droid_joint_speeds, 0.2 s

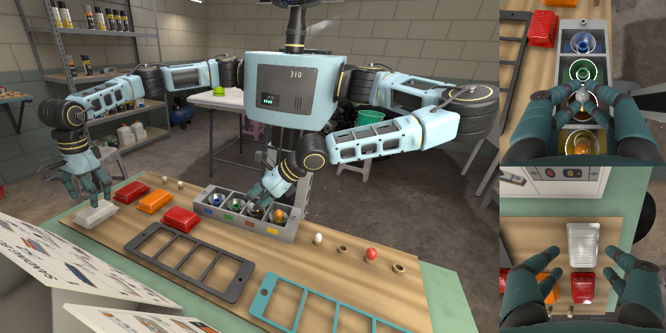R joints 83 45 -89 59 -92 84 -77, 585 -366 84, 0 0 -100, 1 -100 0, 63, tips 19 -40 131, 19 40 131, -19 40 131, -19 -40 131. L joints 91 50 -114 122 -89 34 -111, 382 26 76, 4 -62 -79, -100 -6 0, 3, tips 19 10 131, 19 -10 131, -19 -9 131, -19 9 131. Torso joints 729. Base. Camera 878 236 464, -81 -37 -47, -43 90 4

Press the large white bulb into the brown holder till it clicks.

[0.00, 0.00, 0.00, 0.00, 0.00, 0.00, 0.00, 0.43, 0.000, 0.000, 0.000, 0.000, 0.000, 0.000, 0.000, 0.000, 0.000, 0.000, 0.000, 0.000, 0.00, 0.00, 0.00, 0.00, 0.00, 0.00, 0.00, 0.96, 0.000, 0.000, 0.000, 0.000, 0.000, 0.000, 0.000, 0.000, 0.000, 0.000, 0.000, 0.000, 0.000, 0.000, 0.000, 0.00]
